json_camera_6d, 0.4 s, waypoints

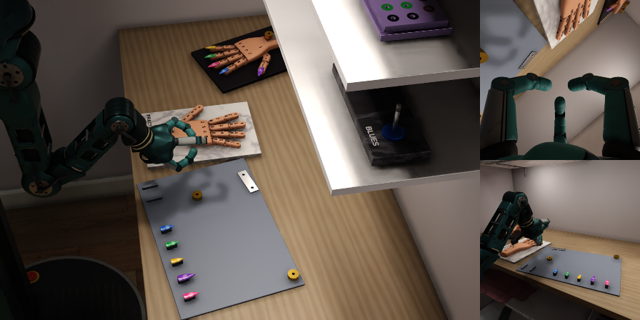R -100 -42 1782, 78 -4 62, 24 -90 -36, 29, tips 0 -23 137, 20 11 136, -20 11 136. Base. Camera 1389, 0 -70 -72
{"arm": {"position": [-0.100, -0.042, 1.782], "rotation": [-0.577, -0.425, 0.697, 0.236, -0.904, -0.356], "gripper": 0.029, "thumb": [0.000, -0.023, 0.137], "index": [0.020, 0.011, 0.136], "middle": [-0.020, 0.011, 0.136]}, "base": [0.000, 0.000, 0.000]}

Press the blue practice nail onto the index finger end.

{"arm": {"position": [-0.113, -0.011, 1.791], "rotation": [-0.801, 0.074, 0.593, -0.057, -0.997, 0.047], "gripper": 0.030, "thumb": [0.000, -0.023, 0.137], "index": [0.020, 0.012, 0.136], "middle": [-0.020, 0.012, 0.136]}, "base": [0.000, 0.000, 0.000]}
